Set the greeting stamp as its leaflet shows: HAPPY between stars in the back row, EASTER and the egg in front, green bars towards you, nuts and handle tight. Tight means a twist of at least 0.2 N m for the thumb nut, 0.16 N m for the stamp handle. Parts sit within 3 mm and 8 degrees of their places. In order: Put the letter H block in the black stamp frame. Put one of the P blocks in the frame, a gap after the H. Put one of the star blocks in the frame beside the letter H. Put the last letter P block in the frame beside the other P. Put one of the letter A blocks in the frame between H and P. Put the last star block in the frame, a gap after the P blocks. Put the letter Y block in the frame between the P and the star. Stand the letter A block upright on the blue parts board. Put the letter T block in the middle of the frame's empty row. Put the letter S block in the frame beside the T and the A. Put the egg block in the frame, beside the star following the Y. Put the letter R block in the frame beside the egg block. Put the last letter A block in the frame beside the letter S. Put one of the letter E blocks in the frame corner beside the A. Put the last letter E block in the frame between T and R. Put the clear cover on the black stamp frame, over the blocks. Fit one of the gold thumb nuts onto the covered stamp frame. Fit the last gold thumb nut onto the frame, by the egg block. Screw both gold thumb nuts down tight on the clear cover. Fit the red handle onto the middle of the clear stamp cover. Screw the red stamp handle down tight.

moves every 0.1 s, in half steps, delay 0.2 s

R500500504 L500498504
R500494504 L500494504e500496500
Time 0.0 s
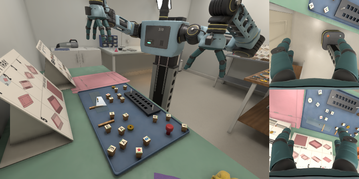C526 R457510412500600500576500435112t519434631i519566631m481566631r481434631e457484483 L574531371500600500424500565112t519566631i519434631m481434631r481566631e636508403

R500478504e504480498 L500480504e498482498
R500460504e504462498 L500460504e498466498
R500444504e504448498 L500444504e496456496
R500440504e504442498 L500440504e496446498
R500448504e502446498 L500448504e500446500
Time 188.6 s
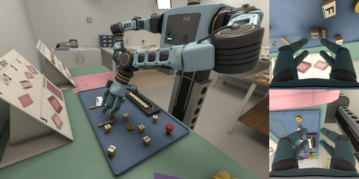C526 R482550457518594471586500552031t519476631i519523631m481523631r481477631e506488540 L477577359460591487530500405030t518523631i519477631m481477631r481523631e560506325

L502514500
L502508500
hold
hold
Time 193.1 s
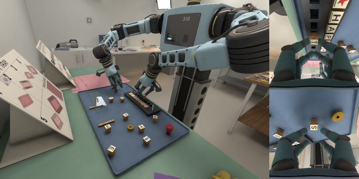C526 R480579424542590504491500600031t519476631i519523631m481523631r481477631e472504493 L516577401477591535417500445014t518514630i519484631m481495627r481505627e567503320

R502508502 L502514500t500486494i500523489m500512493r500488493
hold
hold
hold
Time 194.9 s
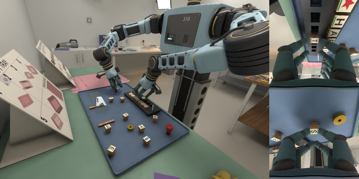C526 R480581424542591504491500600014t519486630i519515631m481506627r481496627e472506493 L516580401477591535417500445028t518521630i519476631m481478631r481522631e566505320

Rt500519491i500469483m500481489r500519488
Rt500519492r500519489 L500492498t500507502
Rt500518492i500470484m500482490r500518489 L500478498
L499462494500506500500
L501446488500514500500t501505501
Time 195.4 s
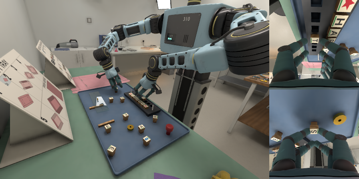C526 R480581424542591504491500600014t519485630i519515631m481506627r481496627e472506493 L516579401477591535417500445030t518522631i519476631m481477631r481523631e566505320

R502490502i500471485m500483490r500517490 L505446471500538500500t501502500
R502474502i500472485 L508460445498572500500t500497499
R506452499500502500500t500517493m500484491 L509476418500604500500t500496499
R509434495500506500500i500472486 L510488398500628500500
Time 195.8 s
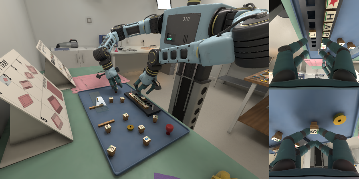C526 R480581424542591504491500600014t519485630i519515631m481506627r481496627e472506493 L516572398481591537411500454035t519527632i519476631m481477631r481523631e568500318

R530430478500518500500 L511492386502642500500
R559436455500540500500 L512494378504650500500
R593456431502562500500r500516491 L512496374504654498500
R618474410500582500500e495500476 L511496372504654498500e458490519
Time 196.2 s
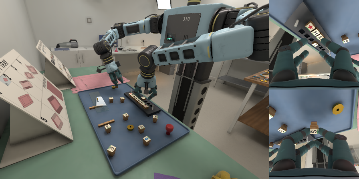C526 R482571422542591501497500600014t519485630i519515631m481506627r481496627e472502495 L518571382508592539402500520031t519524631i519477631m481477631r481523631e571496316

R637488396500594498500 L509496368502654498500
R644494389498602498500 L506496364500654498500
R644498391498602496500 L504498363498654498500
R637502398496596496500 L502498361496654498500
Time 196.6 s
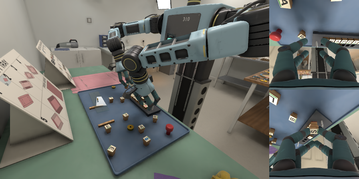C526 R499567408537591485539500592014t519485630i519515631m481506627r481496627e471502492 L520570361535591522449499586031t519524631i519477631m481477631r481523631e567495318

R615514416496578496500 L500498363496652498500
R584528440496556498500t500516493i500473486m500485491r500515491 L495498368496648498500e511470493
R550538464496534498500 L495502386496630498500
R526542483 L494512412496602498500
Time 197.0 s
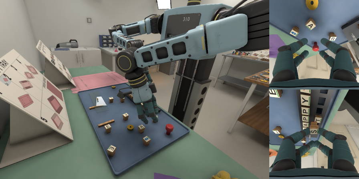C526 R519569392526591468578500563014t519485630i519515631m481506627r481496627e471506479 L520570339539591489528499596031t519524631i519477631m481477631r481523631e565492319

R511534495 L495520442496570498500
L498526468
R502510502 L500524486
L502516496
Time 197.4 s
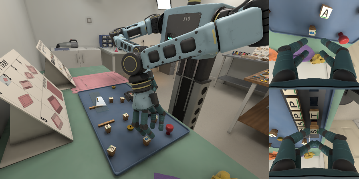C526 R523575389523591465584500554014t519485630i519515631m481506627r481496627e473511474 L519572325529591470574500568031t519524631i519477631m481477631r481523631e568489317

hold
hold
hold
hold
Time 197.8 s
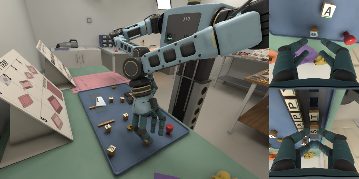C526 R523576389523591464584500554014t519485630i519515631m481506627r481496627e473512474 L519575324527591468577500564031t519524631i519477631m481477631r481523631e568490317

hold
hold
R498498502
hold
hold
R500500502
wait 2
R502502504 L500506502500504500500
L500514502500508500500
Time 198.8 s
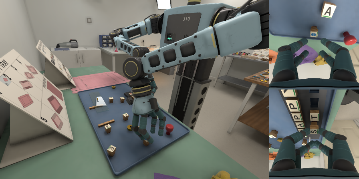C526 R523575389523591464584500554014t519485630i519515631m481506627r481496627e473512474 L519575324527591468577500564031t519524631i519477631m481477631r481523631e568490317

R502508504 L500522502
R502512502 L500528502
R502516502 L500528502
R502518502 L500522502
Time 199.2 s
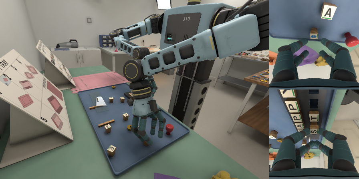C526 R523576389523591464584500554014t519485630i519515631m481506627r481496627e473512474 L519577324526591467579500562031t519524631i519477631m481477631r481523631e568491317

R502516502 L502514502
R500514502 L502506502
hold
hold
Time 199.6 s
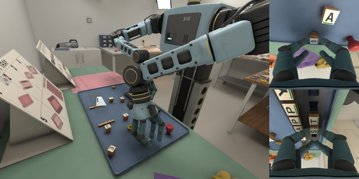C526 R523579389523591464584500554014t519485630i519515631m481506627r481496627e474514474 L519581324526591467579500562031t519524631i519477631m481477631r481523631e567493318

hold
R502500502
hold
hold
Rt500509497i500485494m500492496r500508496 Lt500494500i500510500m500510500r500490500
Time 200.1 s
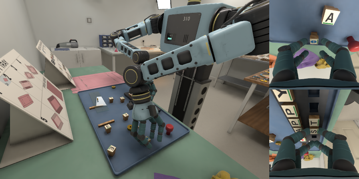C526 R523580389523591464584500554014t519485630i519515631m481506627r481496627e474514474 L519581324526591467579500562031t519524631i519477631m481477631r481523631e567493318

Rt499500500i500501500m500499500r500499500 L500500502
Rt500498500i500502500m500502500r500498500 Lt500494500i500505500m500505500r500496500
Rt500496500i500504500m500504500r500496500 Lt500494500i500505500m500504500r500496500
Rt501493500i500506500m500510501r500489501 Lt500495498i500507497m500506498r500494498
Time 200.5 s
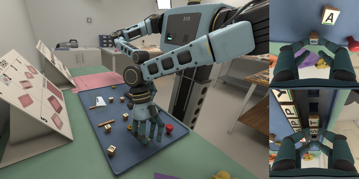C526 R523580389523591464584500554015t518485630i519516631m481507628r481495627e474514474 L519581324526591467579500562021t519520631i519482631m481483631r481517631e567493318

Rt500492500i500506499m500511502r500487502 Lt500487494i500522490m500520491r500480491
Rt500496501i500504500m500511503r500488503 Lt500480489i500533481m500529483r500471483
Rm500508502r500492502 Lt500482491i500530483m500523486r500477486
Rt500498501r500495501 Lt500482492i500530484m500519489r500481489
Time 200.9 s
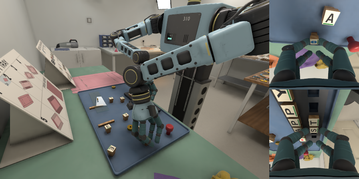C526 R523580389523591464584500554027t519479630i519522631m481514629r481486628e474514474 L519581324526591467579500562015t519516631i519485631m481491629r481510629e567493318

Rt500497501r500497501 Lt499482492i500531482m500519488r500480488
Rr500498501 Lt499481492i500532482m500520488
Rt500496501
R500492500
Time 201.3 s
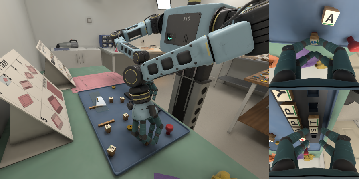C526 R523580389523591464584500554029t518479631i519524631m481522631r481478630e474514474 L519581324526591467579500562013t519515630i519485631m481495627r481505627e567493318

R500474500t500495501
R500448500e490472497
R500416500e484456498 Lt501481492i500530483r500481489
R497392508t500501500 L502490502
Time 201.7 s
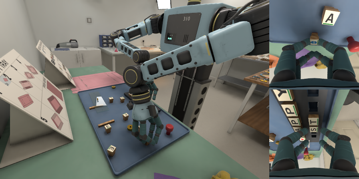C526 R523579389523591464584500554031t518477631i519524631m481522631r481477631e474514474 L519581324526591467579500562013t518515630i519486631m481495627r481505627e567493318

R489380523t500502499 L502474502m500519489
R472384552502500502500t500503499 L503452506
R452400588504500502500 L501432512
R431426621 L498426538t500482492i500529484m500518489r500482489
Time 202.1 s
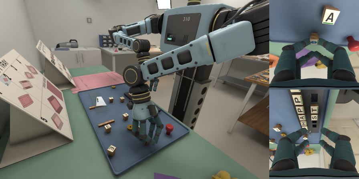C526 R522564390522591464584500554032t518475632i519523631m481522631r481477631e471506475 L519580323526591467579500562013t519515630i519486631m481495627r481505627e567493318

R418456642506500501500m500501500 L495436575500502500500
R411480653506500503500 L489456618
R409494657506500503500 L487476650500504498500
R408500658506500503500 L486490671500506498500e410506561
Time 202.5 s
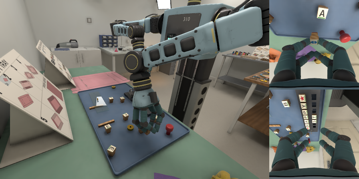C526 R513551406521591465585501553031t518477631i519523631m481522631r481477631e471498496 L518570328525591467579500561014t519515630i519486631m481495627r481505627e568488317

R408500660506502503500 L487496681500506498500e400510578
R409500657506502503500 L485498685500506500500
R413500653508502503500 L487500687500506500500
R425500636 L487500687502506500500t499483493m500517490r500483490
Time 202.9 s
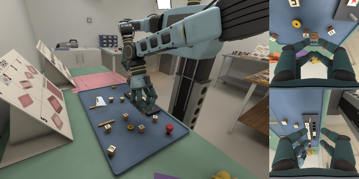C526 R498550430520592467585501553031t518477631i519523631m481523631r481477631e486493524 L516567353525590465581500559014t519515630i519486631m481495627r481505627e555489325

R442500605 L487500685
R462500571504500502500 L486502679502504502500
R478500539 L488506671502504502500
L490518642502506502500
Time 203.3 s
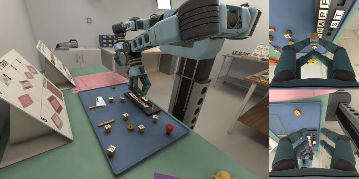C526 R485550452518593470585500552031t518477631i519523631m481523631r481477631e503488539 L513567382524590464583500556014t519516630i519486631m481495627r481505627e540492342

L494532601
L499542561
L501542528
R504498498 L501534510
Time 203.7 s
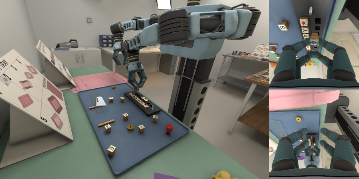C526 R482550457518594471585500552031t518477631i519523631m481523631r481477631e506487540 L510569406524590463584500554014t518516630i519486631m481495627r481505627e533497362

hold
hold
L502504500
hold
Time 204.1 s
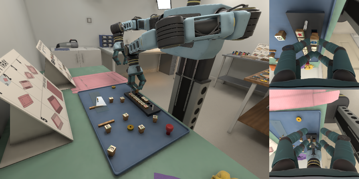C526 R482550457518594471585500552031t518477631i519523631m481523631r481477631e506487540 L510575410523590464584500554014t518516630i519486631m481495627r481505627e532500366

hold
hold
hold
hold
R504498498
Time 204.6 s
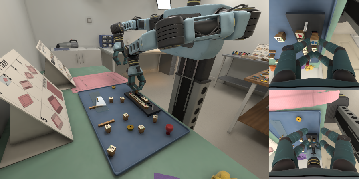C526 R482550457518594471585500552031t518477631i519523631m481523631r481477631e506487540 L510575410523591464584500554014t518516630i519486631m481495627r481505627e532500366

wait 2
Li499528484
Li499528484
Li499528484
Li499528484
Lt501483493i499528485
L502500498500498500500i498528485
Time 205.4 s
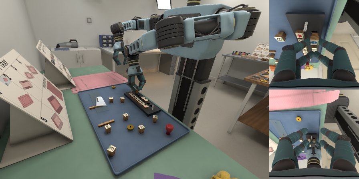C526 R482550457518594471585500552031t518477631i519523631m481523631r481477631e506487540 L510575410523591464584500554014t518516630i519486630m481495627r481505627e532500366

L502502496i498528485
L502508496i498528484
L502512498i498528484
L502516500i498528485
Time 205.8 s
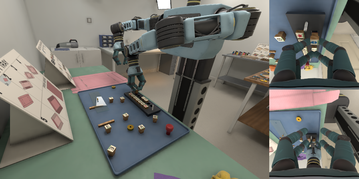C526 R482550457518594471585500552031t518477631i519523631m481523631r481477631e506487540 L510576409523591464584500554014t519516630i519486630m481495627r481505627e532500366

L502518500i498528485
L502518500i499528485
L502514500i499528485
Li499528485r500483491
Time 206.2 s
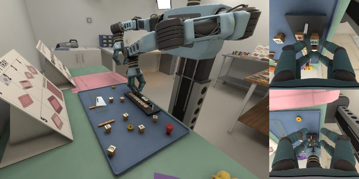C526 R482550457518594471585500552031t518477631i519523631m481523631r481477631e506487540 L510578409523590464584500555014t519516630i519486630m481495627r481505627e533502366

Li499528485
Li499528485
Li499527485
Li499527485
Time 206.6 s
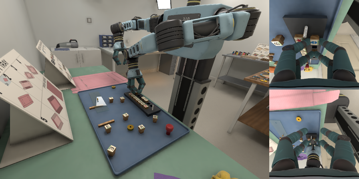C526 R482550457518594471585500552031t518477631i519523631m481523631r481477631e506487540 L510580409523590464584500555014t519516631i519486630m481495627r481505628e533503367

Li499527486m500516491r500484491
Lt500487495i499521490m500512493r500488493
L502500500t500496499i500507497m500504498r500496498
Lt500501500i500499500m500499500r500501500
Lt500503500i500497500m500497500r500503500
Lt500505500i500495500m500495500r500505500
Lt500507500i500493500m500488502r500512502
L504500498t499505500i500493500m500487502r500513502
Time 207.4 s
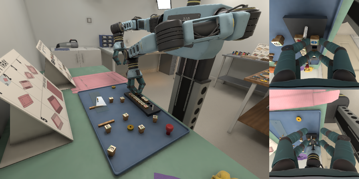C526 R482550457518594471585500552031t518477631i519523631m481523631r481477631e506487540 L510580409523590464584500555018t519518631i519484631m481493628r481507628e533503367

Lt499501500i500493501m500489503r500511503
Li500493501m500493502r500507502
Lt500499500i500492501
Li500491501
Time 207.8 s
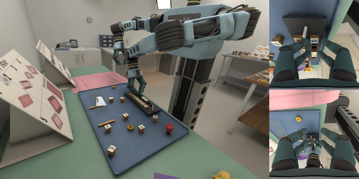C526 R482550457518594471585500552031t518477631i519523631m481523631r481477631e506487540 L510580409523591464584500555027t519524631i519481630m481481630r481519630e533503367

Li500491502
L500498498i500490502m500499500r500501500
L500482498i500490503
L500462498i500489503
